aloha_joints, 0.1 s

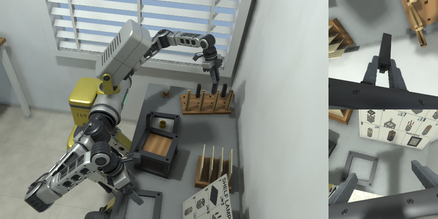R joints 110 116 -62 134 -74 100 -10, 249 -419 332, 50 0 -87, 43 -87 25, 110. L joints 106 57 -84 91 97 -85 5, 527 269 321, 37 -21 -91, 52 86 1, 21. Torso joints 305. Base. Camera 381 -923 1245, -7 71 -70, 99 14 5
[1.854, 0.987, -1.461, 1.595, 1.690, -1.479, 0.094, 0.19, 1.924, 2.030, -1.088, 2.331, -1.287, 1.753, -0.180, 1.00, 0.305, 0.000, 0.000, 0.000]

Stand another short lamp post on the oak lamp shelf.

[1.872, 0.961, -1.432, 1.680, 1.790, -1.497, 0.010, 0.00, 1.924, 2.030, -1.088, 2.331, -1.287, 1.753, -0.180, 1.00, 0.305, 0.000, 0.000, 0.000]
